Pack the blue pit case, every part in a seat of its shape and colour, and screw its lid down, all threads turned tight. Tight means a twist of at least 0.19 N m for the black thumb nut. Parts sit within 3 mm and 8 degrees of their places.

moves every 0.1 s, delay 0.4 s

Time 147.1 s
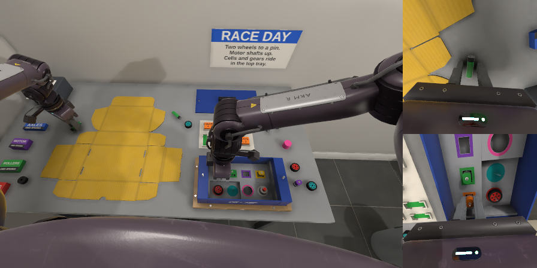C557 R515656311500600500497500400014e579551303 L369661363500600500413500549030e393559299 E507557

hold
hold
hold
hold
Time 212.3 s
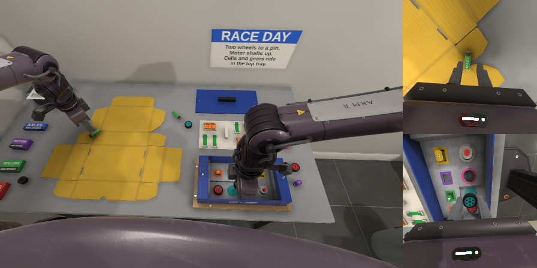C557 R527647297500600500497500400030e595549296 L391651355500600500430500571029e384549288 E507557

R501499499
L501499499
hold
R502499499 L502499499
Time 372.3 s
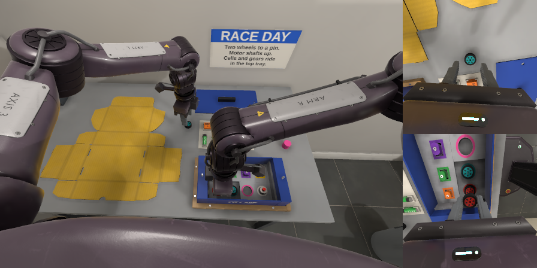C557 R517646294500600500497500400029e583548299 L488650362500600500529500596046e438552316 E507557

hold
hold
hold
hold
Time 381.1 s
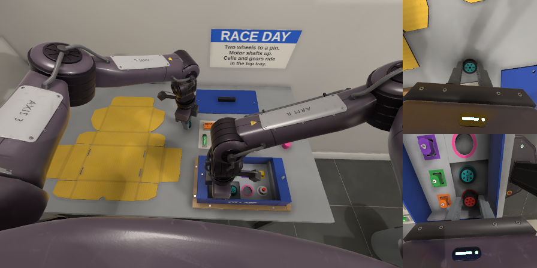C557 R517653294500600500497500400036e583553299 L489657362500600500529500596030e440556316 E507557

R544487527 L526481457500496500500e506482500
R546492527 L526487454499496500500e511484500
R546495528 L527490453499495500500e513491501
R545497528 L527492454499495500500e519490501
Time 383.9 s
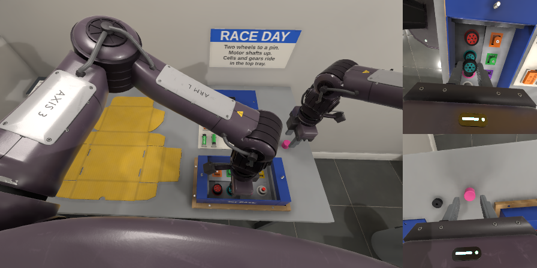C557 R583649340499600500497500400043e612544281 L527646295500600500503500600030e463546315 E507557

hold
hold
hold
hold
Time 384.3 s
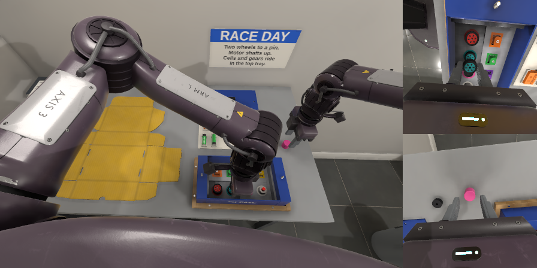C557 R583649340499600500497500400043e612544281 L527646295500600500503500600030e463546315 E507557

hold
hold
hold
hold
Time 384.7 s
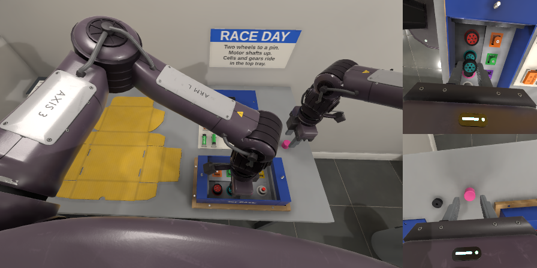C557 R583649340499600500497500400043e612544281 L527646295500600500503500600030e463546315 E507557

hold
hold
hold
hold
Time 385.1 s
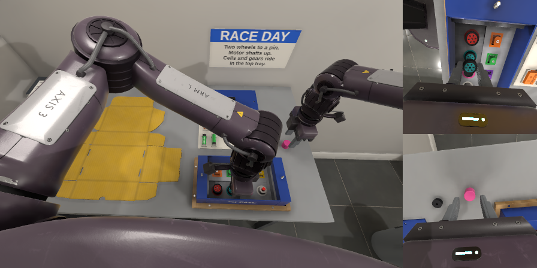C557 R583649340499600500497500400043e612544281 L527646295500600500503500600030e463546315 E507557

hold
hold
hold
hold
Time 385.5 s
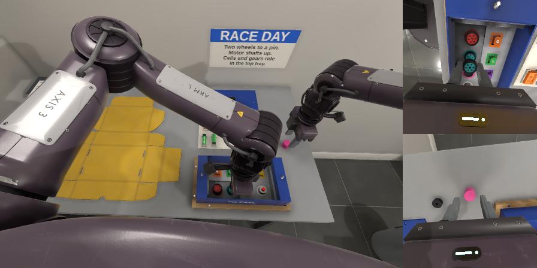C557 R583649340499600500497500400043e612544281 L527646295500600500503500600030e463546315 E507557

hold
hold
hold
hold
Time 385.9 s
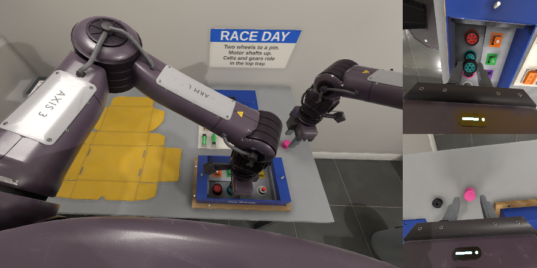C557 R583649340499600500497500400043e612544281 L527646295500600500503500600030e463546315 E507557

hold
hold
hold
hold
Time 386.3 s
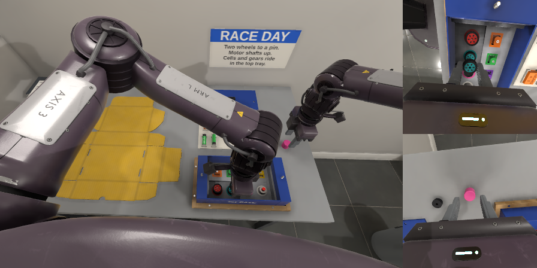C557 R583649340499600500497500400043e612544281 L527646295500600500503500600030e463546315 E507557

hold
hold
hold
hold
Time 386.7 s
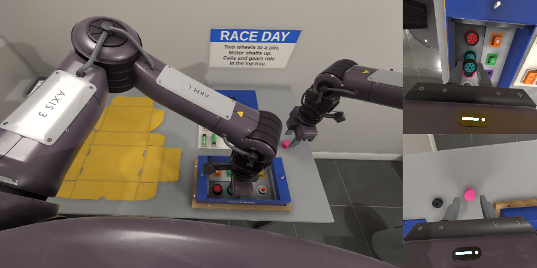C557 R583649340499600500497500400043e612544281 L527646295500600500503500600030e463546315 E507557

hold
hold
hold
R498503499 L499506500
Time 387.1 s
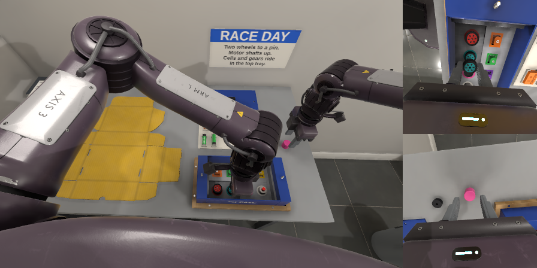C557 R583649340499600500497500400043e612544281 L527646295500600500503500600030e463546315 E507557

R498508500 L498512500
R499513500 L498512499
R499516499 L499509500
R499513498 L499507499
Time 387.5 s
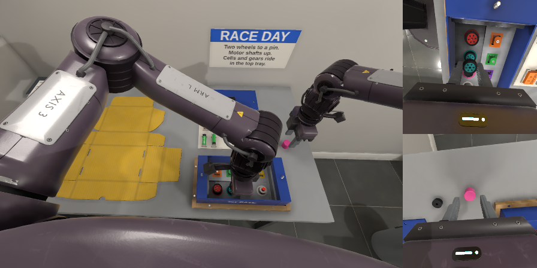C557 R582650340499600500497500400043e612544281 L526647295499600500503500600030e463547315 E507557

R499507499 L499506499
R499503499 L499503499
hold
hold
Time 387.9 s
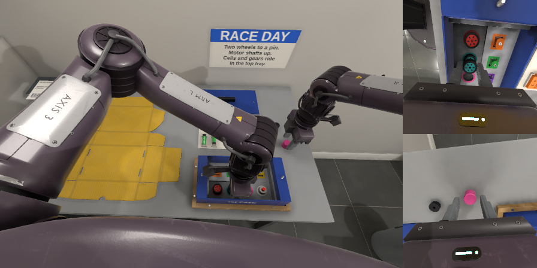C557 R585657338499600500497500400043e613548281 L528652294500600500503500600030e466550314 E507557

hold
hold
hold
hold
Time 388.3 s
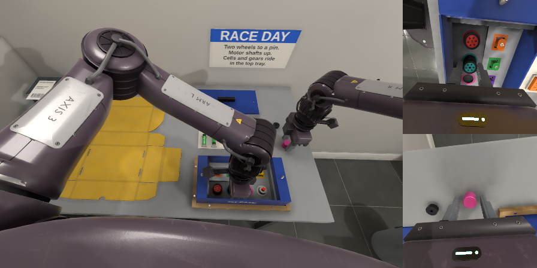C557 R585658338499600500497500400043e612549281 L528653294500600500503500600030e466551314 E507557

hold
hold
hold
hold
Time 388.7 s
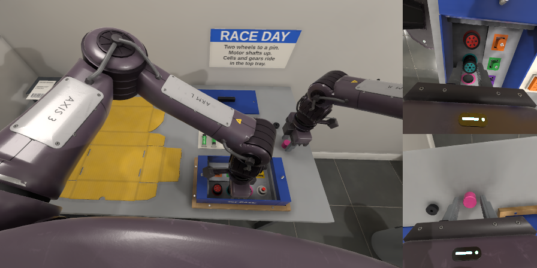C557 R582657340499600500497500400043e610548283 L526653295500600500503500600030e464550315 E507557

hold
hold
hold
hold
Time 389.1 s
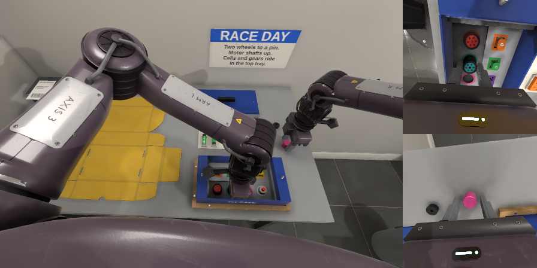C557 R582657340499600500497500400043e610548283 L526653295500600500503500600030e464550315 E507557

hold
hold
hold
hold
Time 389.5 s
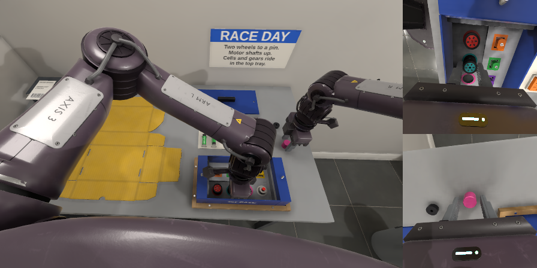C557 R582657340499600500497500400043e610548283 L526653295500600500503500600030e464550315 E507557

hold
hold
hold
hold
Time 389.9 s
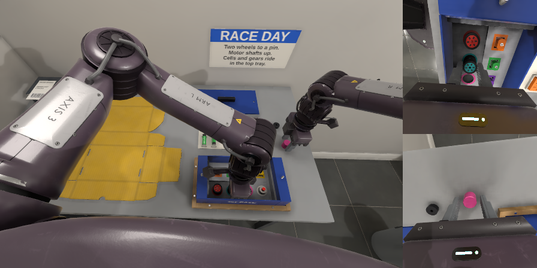C557 R582657340499600500497500400043e610548283 L526653295500600500503500600030e464550315 E507557

hold
hold
hold
hold
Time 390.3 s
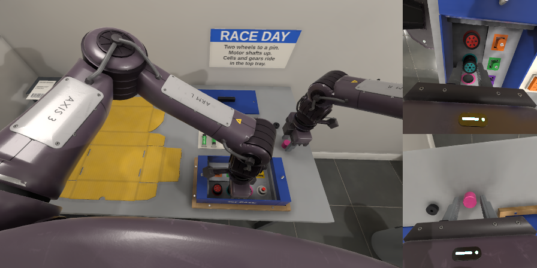C557 R582657340499600500497500400043e610548283 L526653295500600500503500600030e464550315 E507557

hold
hold
hold
hold
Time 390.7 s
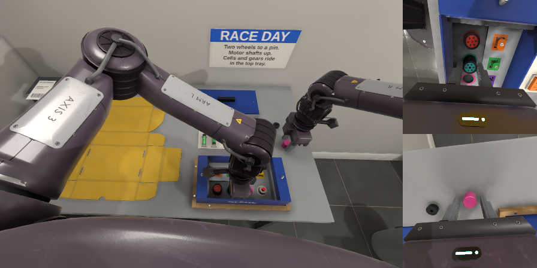C557 R582657340499600500497500400043e610548283 L526653295500600500503500600030e464550315 E507557

hold
hold
hold
hold
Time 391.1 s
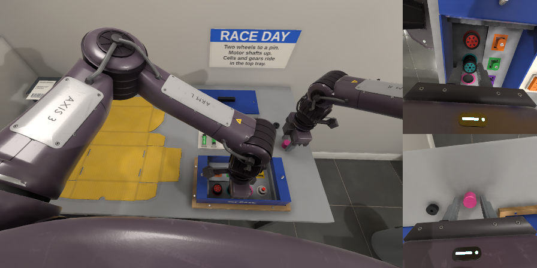C557 R582657340499600500497500400043e610548283 L526653295500600500503500600030e464550315 E507557

hold
hold
R499499499500500499460 L499503499
R499499499500500499460 L499506499
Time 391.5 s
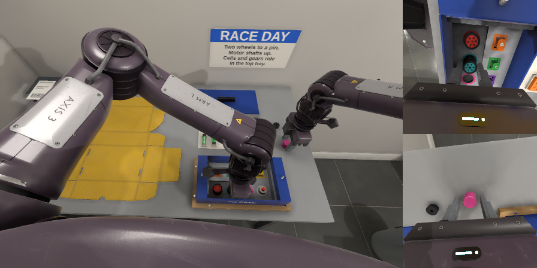C557 R582657340499600500497500400043e610548283 L526653295500600500503500600030e464550315 E507557

R499499499500500500460 L499507499
L499506499500499499510
R499499499500500500466 L500503499500500499507
hold
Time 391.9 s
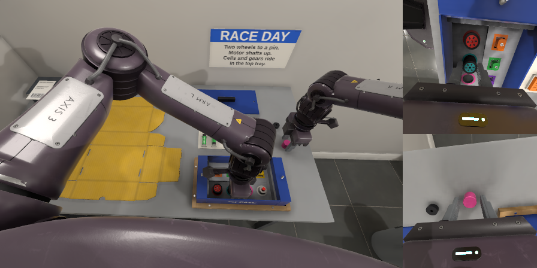C557 R582657340500600500497500400043e610548283 L526654295500600500503500600030e464551315 E507557

hold
L499498499
L499493499
L499487500500501500500
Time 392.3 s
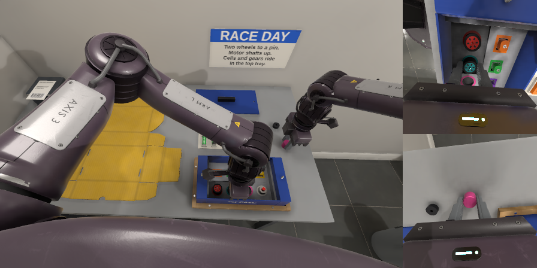C557 R585658338500600500497500400027e612549281 L529657294500600500503500600036e467553314 E507557

L499478506500510500500e498481500
L498472513500521500500
L498473525500528500500
R499498499 L498479536500531500489
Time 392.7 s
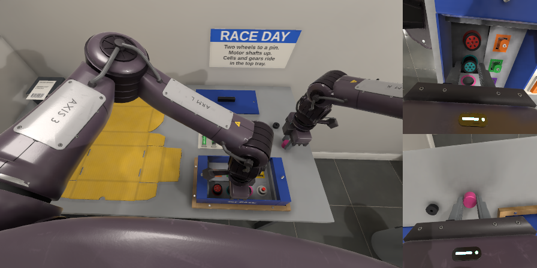C557 R582657340500600500497500400027e610548283 L526654295500600500503500600037e464551315 E507557

R499492499e499494501 L498486542500532500500
R499484499 L498491543500533500500
R495472494 L498495544501533500500
R489463488 L497497544501532500500e507489496
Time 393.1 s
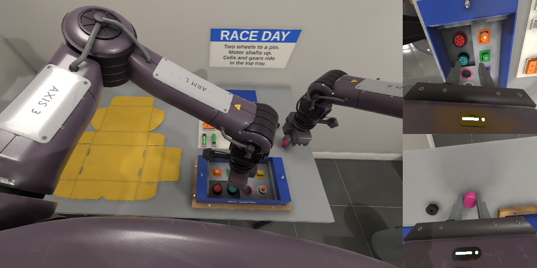C557 R582657340500600500498500400027e610548283 L526642306500600500541500591037e461539315 E507557

R480463480 L497499543500532500500e510492496
R472469472 L498501544500532499500e513496496
R466478466 L498502544501532499500e514504497
R464486464 L497502542501531500500e511515500
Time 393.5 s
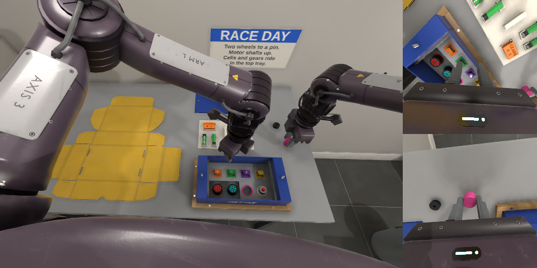C557 R583647335500600500497500400027e615543277 L528640324500600500580501560026e464534313 E507557

R463493463 L498503532500525500500e509518501
R462497463 L498503523500518499500e509514500
R461502461 L498502513501511500500e506512500
R461505462 L498500505501505500500
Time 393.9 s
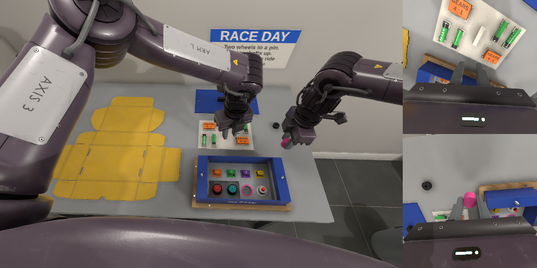C557 R567636324500600500497500400027e615538276 L524641346500600499599500517026e466535313 E507557

R463510463 L499500501
R466515466e481509521
R474518474e483511518
R483517483e487511513
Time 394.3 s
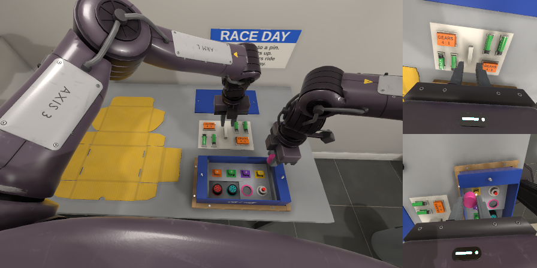C557 R553638305500600500497500400027e614539278 L527643351500600499600500498026e470540312 E507557

R492512491500499500500
R497507497
R499503499
hold
